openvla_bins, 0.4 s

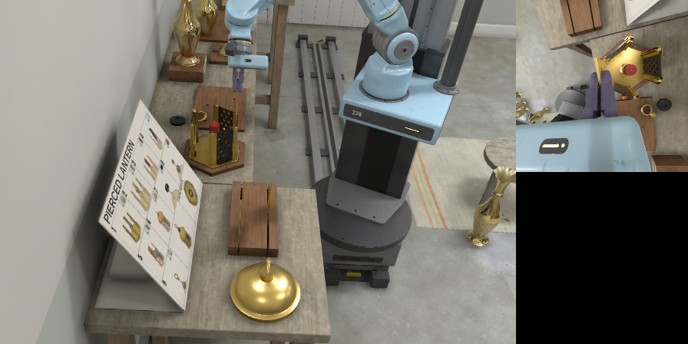R -55 -226 1459, -5 100 5, -100 -5 -3, 2. Base. Camera 986, 6 -77 -63

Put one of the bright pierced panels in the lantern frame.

127 151 147 128 128 128 0 128 128 128
